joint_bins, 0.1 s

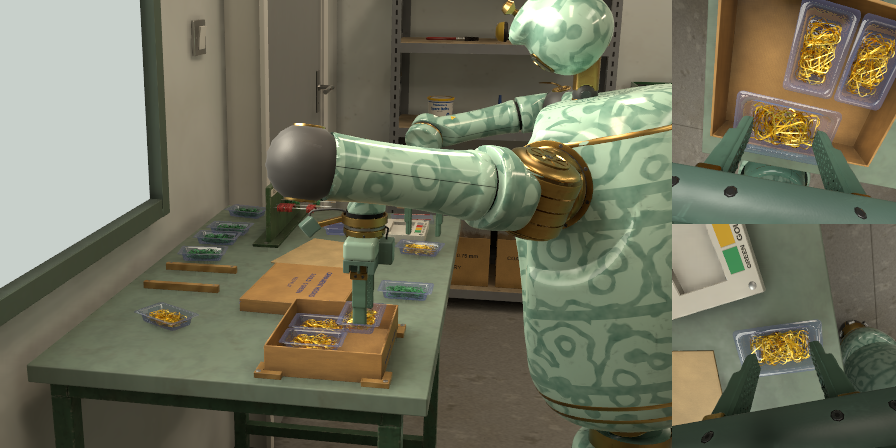R joints 110 56 -109 88 -113 92 -105, 555 -364 853, 0 0 -100, -95 -32 0, 54. L joints 123 54 -116 138 -115 90 -104, 371 210 886, 0 0 -100, 38 -93 0, 64. Torso joints 231. Base. Camera -283 1331 1367, 51 -82 -26, -85 -53 0

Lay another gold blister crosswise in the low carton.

126 126 129 127 128 126 134 124 128 132 125 130 125 127 127 155 128 128 128 128
